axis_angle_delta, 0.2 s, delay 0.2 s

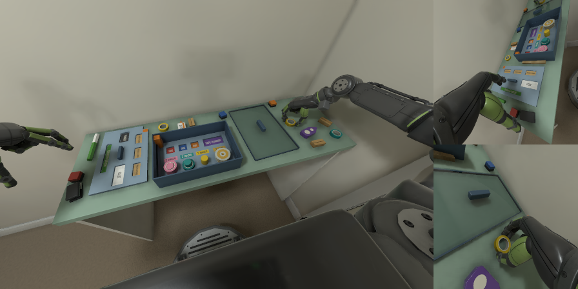R 475 -477 816, -3 -2 -100, 86 50 -4, 38, tips 15 20 124, 24 73 125, 6 73 125, -10 40 65, -22 39 59. L 380 339 966, 0 0 -100, -72 70 0, 96, tips 15 12 123, 24 -105 124, 6 -106 125, -10 -40 66, -21 -39 60. Base. Head -15 52. Camera 93 -20 1266, 60 -17 -79, -27 -96 0

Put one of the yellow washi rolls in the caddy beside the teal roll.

right position: -0.1 0.6 5.8; rotation: -0.66 0.73 0.17 0.1; gripper: 2.2; thumb: 0.1 1.6 -0.3; index: -0.1 -0.8 -0.1; middle: 0.0 -0.8 -0.2; ring: 0.0 0.0 -0.4; little: 0.1 0.1 -0.4
left position: 0.0 0.0 0.0; thumb: 0.0 0.0 0.0; index: 0.0 0.0 0.0; middle: 0.0 0.0 0.0; ring: 0.0 0.0 0.0; little: 0.0 0.0 0.0
base: 0.0 0.0 0.0
